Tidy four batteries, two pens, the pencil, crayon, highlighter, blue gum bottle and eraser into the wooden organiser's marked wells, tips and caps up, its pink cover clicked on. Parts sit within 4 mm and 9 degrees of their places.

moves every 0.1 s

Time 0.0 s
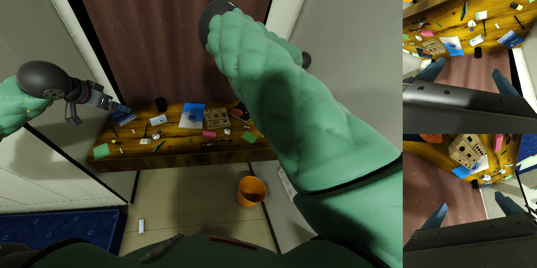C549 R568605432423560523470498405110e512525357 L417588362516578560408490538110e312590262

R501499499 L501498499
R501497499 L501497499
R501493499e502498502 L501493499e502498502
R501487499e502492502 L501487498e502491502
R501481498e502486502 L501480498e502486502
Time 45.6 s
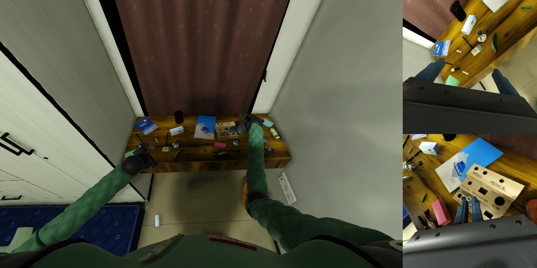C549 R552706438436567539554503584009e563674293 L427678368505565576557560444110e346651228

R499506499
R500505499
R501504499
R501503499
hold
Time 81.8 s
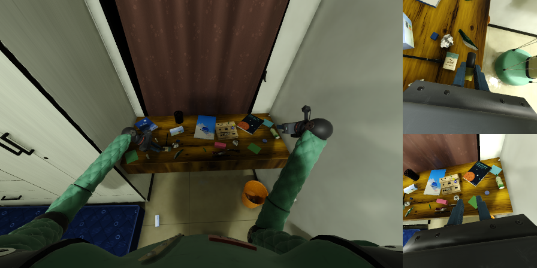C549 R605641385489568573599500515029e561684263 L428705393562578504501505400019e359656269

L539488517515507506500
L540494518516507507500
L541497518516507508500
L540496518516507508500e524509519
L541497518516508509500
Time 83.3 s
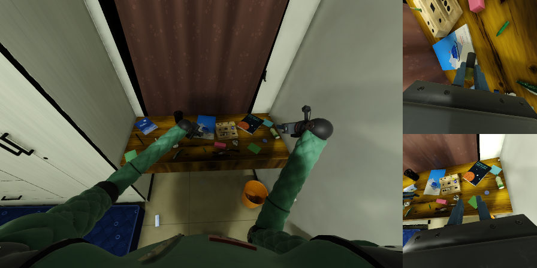C549 R605641385489568573599500514029e560684262 L492700424528583548439554442019e394660302

L538497517511507514500
L539496517511507514500
L538495517510508514500
L539495517509508515500e541490527
L538496517508507516500
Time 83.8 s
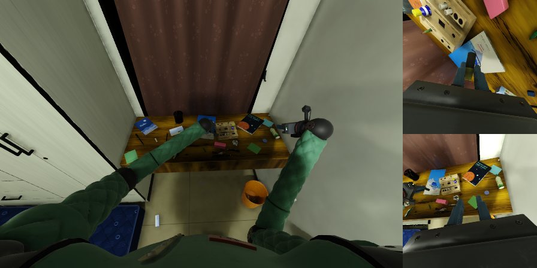C549 R605641385489568573599500514029e560684262 L513698434514578561418544462019e412656315

L538496517508506516500
L538495517508506516500
L538496516507507516500
L539495517507507517500
L538495517507506517500
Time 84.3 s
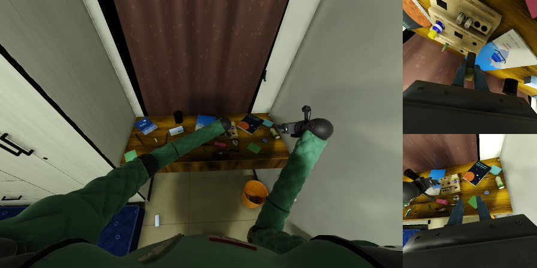C549 R605641384489568573599500514029e560684262 L535697444499571570405520478019e435647328

L536497515506505516500
L529504512504504513500
L521512509503503510500
L510518504
L503518500500501501500
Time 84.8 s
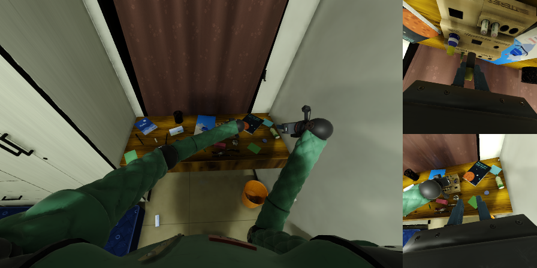C549 R604641384489568573599500514029e559684262 L548701450489564576401500485019e457639333

L499512498
L499507498
L499504498
L499503498
hold
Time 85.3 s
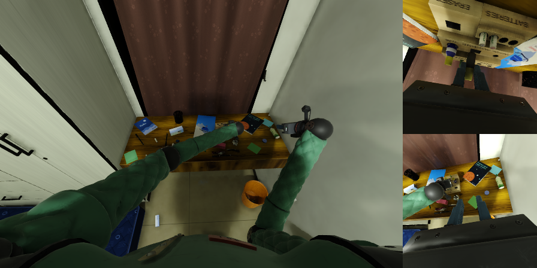C549 R604641384489568573599500515029e559684262 L549707450489565576401500486019e459640332

L499499499
hold
hold
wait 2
L498498498
L497498498
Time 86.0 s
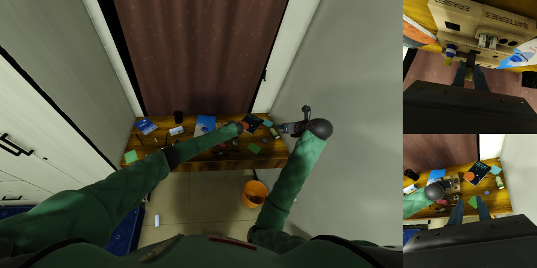C549 R604641384489568573599500515029e559684262 L549708450489565575401500486019e459640332

hold
L498498499
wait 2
L497500499501499500500
L496502499
L496504499
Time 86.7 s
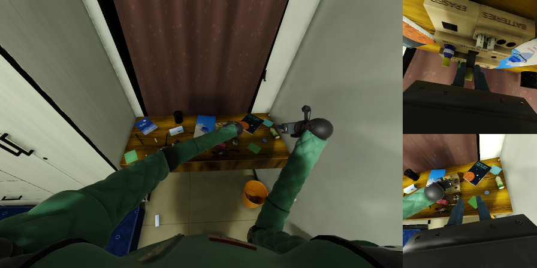C549 R604641384489568573599500515029e559684262 L548709450488564576401500485019e458640332

L497504499
L498505499
L499504499
hold
hold
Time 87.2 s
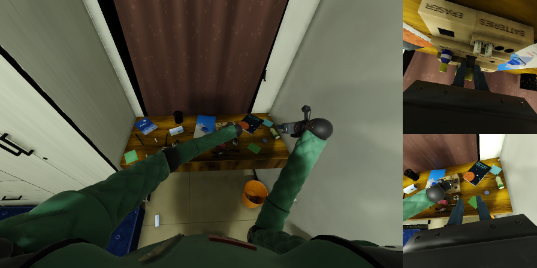C549 R604641384489568573599500515029e559684262 L547711450488564576401500485019e459641331

hold
hold
L499501499
L499505499
L499506499
L499505499500500500510
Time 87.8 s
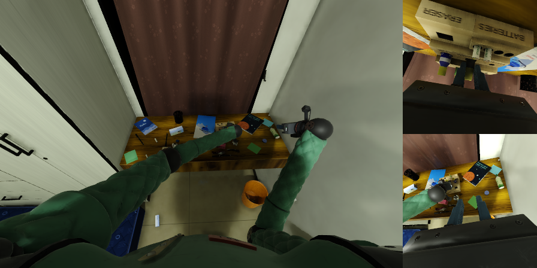C549 R604641384489568573599500515029e559684262 L547714450488564576401500485019e460641331

L500502499500500500508
L499500499
hold
L499497498
L500492494
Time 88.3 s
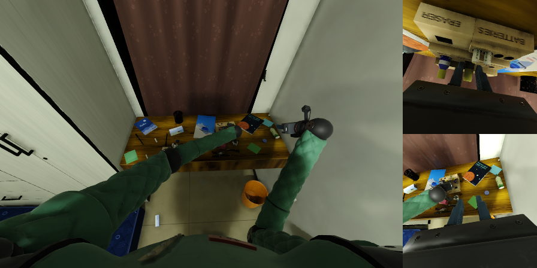C549 R604641384489568573599500515029e559684262 L547715450488564576401500485027e461641330

L500485489
L495477485
L486475484500499500500
L469484486499497500500
L452495489498496500500
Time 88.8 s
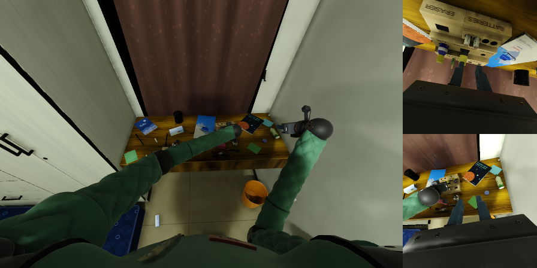C549 R604641384489568573599501515029e559684262 L541705443487565575401500483027e447645330

L443502491498495499500
L442503491498495499500
L444503490498495499500
L444503490499495499500
L442503490499495500500
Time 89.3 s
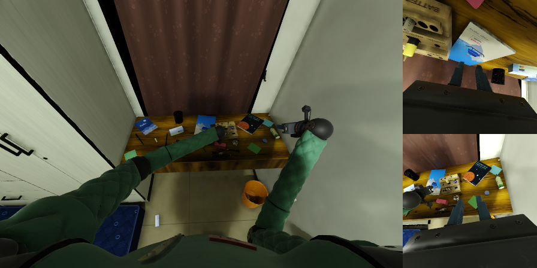C549 R605641384489568573599500515029e560684262 L511707438482568571403501474027e421650324

L443503490498495500500
L444503491498495499500
L443503491498495499500
L444503490498495499500
L444503490499495500500
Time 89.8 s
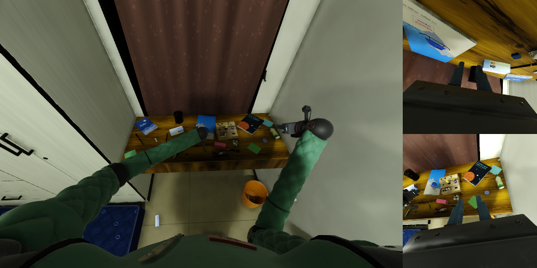C549 R605641384489568573599500515029e560684262 L484710434477570567406501467027e399651316

L443502490499495500500
L442503490498495500500
L444503490498495499500
L443503490499495500500
L444502490499495500500
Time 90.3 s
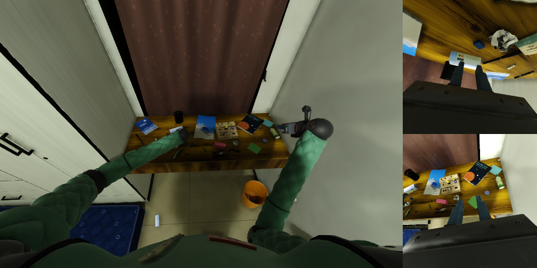C549 R605641385489568573599500515029e561684262 L450712429471572563410501457027e379648307

L445502490499495500500
L446502491499495500500
L445503490498495500500
L450504491499495499500
L457506492499496500500
